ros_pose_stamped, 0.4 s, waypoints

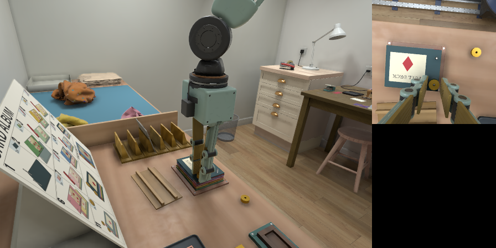R 642 -579 865, 0 -1 -100, 4 100 -1, 30. Base. Camera 927 -168 1218, -45 -80 -40, -88 48 3
pose: {position: {x: 0.6417, y: -0.5790, z: 0.8652}, orientation: {x: 0.022, y: 1.000, z: -0.003, w: 0.000}}
gripper: {position: 0.0296}
base: {forward: 0.0000, left: 0.0000, turn_left: 0.000}

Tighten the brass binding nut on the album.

pose: {position: {x: 0.6418, y: -0.5789, z: 0.8652}, orientation: {x: -0.307, y: 0.952, z: -0.003, w: -0.001}}
gripper: {position: 0.0297}
